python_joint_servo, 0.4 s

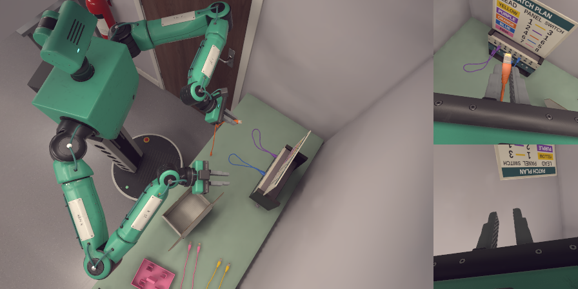R joints 58 53 -50 130 28 -65 53, 629 -189 522, 91 28 -32, -29 96 0, 23. L joints 102 26 -89 118 53 -95 -87, 598 48 524, 76 6 -65, 7 -100 -1, 12. Torso joints 838. Base. Camera 616 -400 1396, -6 35 -93, 96 27 4
right.servo_j([1.010, 0.921, -0.871, 2.262, 0.489, -1.132, 0.934])
right.gripper.move(0.023)
left.servo_j([1.781, 0.454, -1.554, 2.064, 0.928, -1.663, -1.510])
left.gripper.move(0.012)
torso.move(0.838)
base.move(0.000, 0.000, 0.000)

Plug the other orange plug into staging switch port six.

right.servo_j([0.871, 0.788, -0.988, 2.334, 0.237, -1.267, 1.006])
left.servo_j([1.779, 0.454, -1.554, 2.063, 0.926, -1.661, -1.509])
left.gripper.move(0.000)
